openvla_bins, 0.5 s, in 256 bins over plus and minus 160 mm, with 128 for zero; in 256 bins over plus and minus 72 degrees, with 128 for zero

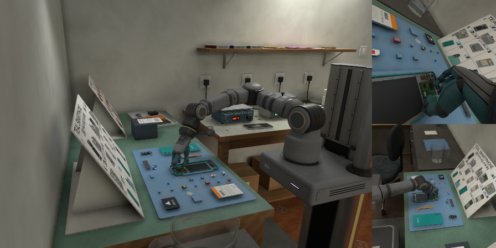R -20 158 967, -3 96 28, -60 21 -78, 13, tips 14 22 91, 14 58 92, 6 37 62. Base. Camera 452, 1 -95 -30

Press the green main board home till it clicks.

128 132 129 128 128 128 43 128 128 128 128 128 128 128 128 128 128 128 128
